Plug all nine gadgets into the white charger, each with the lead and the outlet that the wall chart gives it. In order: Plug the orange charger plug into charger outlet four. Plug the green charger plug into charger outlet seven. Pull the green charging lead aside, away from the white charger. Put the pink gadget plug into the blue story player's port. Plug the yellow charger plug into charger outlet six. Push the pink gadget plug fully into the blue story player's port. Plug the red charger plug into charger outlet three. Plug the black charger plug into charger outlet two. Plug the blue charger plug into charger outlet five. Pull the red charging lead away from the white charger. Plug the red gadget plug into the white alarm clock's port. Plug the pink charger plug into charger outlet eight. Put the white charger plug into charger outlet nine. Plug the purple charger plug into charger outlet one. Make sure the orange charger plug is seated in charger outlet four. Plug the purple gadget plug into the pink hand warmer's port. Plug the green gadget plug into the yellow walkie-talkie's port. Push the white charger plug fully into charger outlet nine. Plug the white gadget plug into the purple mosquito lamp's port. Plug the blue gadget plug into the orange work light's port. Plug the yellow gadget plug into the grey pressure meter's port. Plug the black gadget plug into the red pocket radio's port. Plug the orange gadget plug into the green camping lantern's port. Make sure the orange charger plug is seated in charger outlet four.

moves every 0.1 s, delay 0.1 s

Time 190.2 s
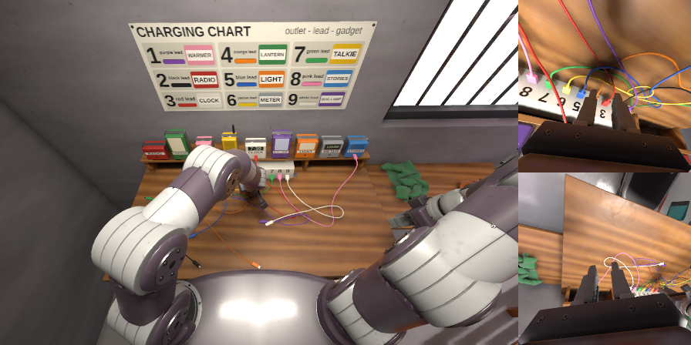C552 R604650323478595524414493450026e580543283 L489683374481588545408501460028e481577310 E500552

L499496477497481499500
L500496477497482498500
L501496477497482498500
L503497478497482498500
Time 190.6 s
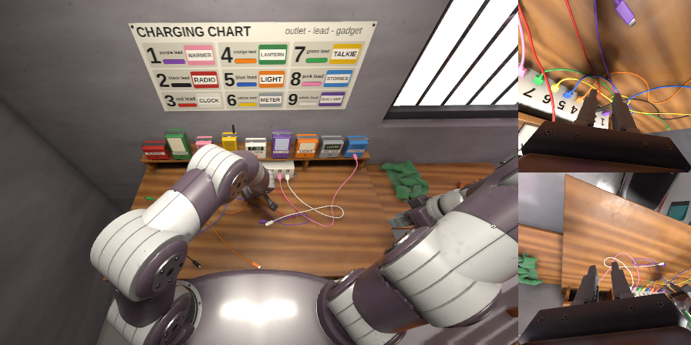C552 R604650323478595524414493450026e580543283 L489681364472590535423501436028e483574308 E500552

L506497478497482498500
L509498479497482498500
L511499481498482498500
L513500482498481497500
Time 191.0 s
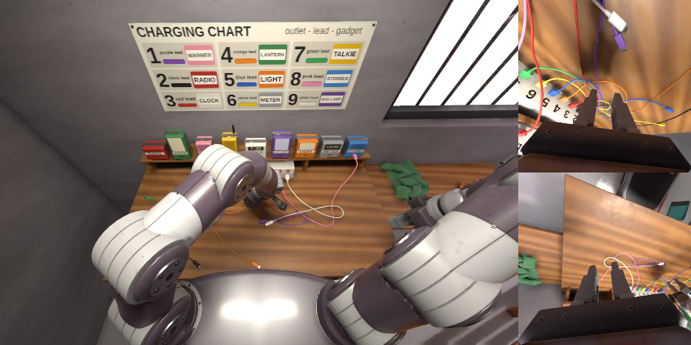C552 R604650323478595524414493450026e580543284 L492680355467591523443500418028e487574306 E500552

L514500483498482497500
L514500483498482497500
L513502483499482497500
L511507486499482497500
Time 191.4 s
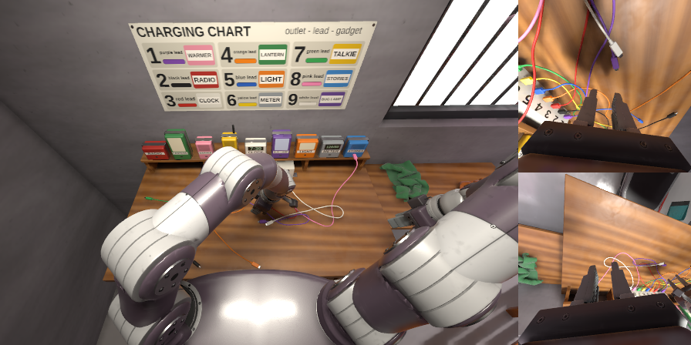C552 R604650323478595524414493450026e579543283 L499680348466593512468501405028e491575305 E500552

L507511490499482497500
L504515493499483496500
L501516494499484496500
L500512496500488498500
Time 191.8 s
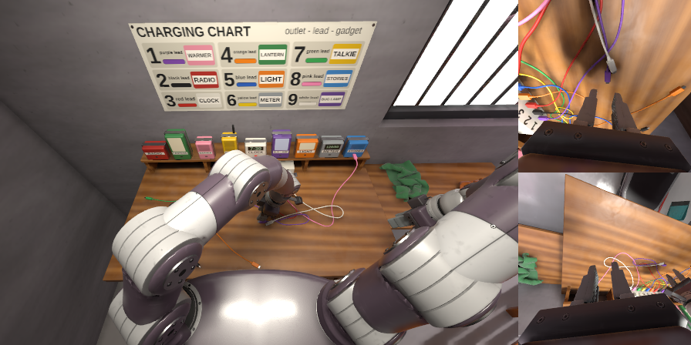C552 R604650323478595524414493450026e579543283 L502686344468595502494500400028e492580308 E500552

L500508498500493499500
L500504499500497499500
L499501499
hold
